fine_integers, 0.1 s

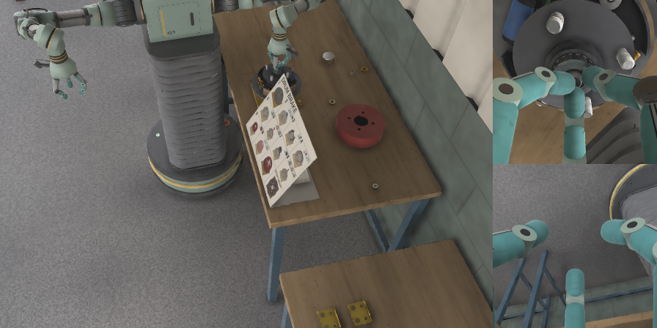R 378 -451 272, 0 0 -100, -64 77 0, 50, tips 0 -33 147, 29 16 147, -29 17 147. L 308 366 160, 0 0 -100, 85 -52 0, 5, tips 0 15 146, 8 -4 142, -6 -4 142. Base. Camera 1788 -127 1518, -59 14 -80, 24 97 0
37808,-45131,27181,-10744,29498,-36,4990,0,-3278,14674,2863,1639,14682,-2850,1677,14689,30789,36589,16040,27352,15391,54,529,0,1535,14630,761,-437,14183,-647,-438,14180,0,0,0

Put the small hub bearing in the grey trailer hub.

37821,-45169,27152,-10745,29504,-30,5013,0,-3262,14671,2826,1681,14689,-2795,1679,14688,30646,36562,13471,27375,15390,-52,2138,0,1659,14685,1710,-980,14829,-1749,-981,14826,-7,-4,-1
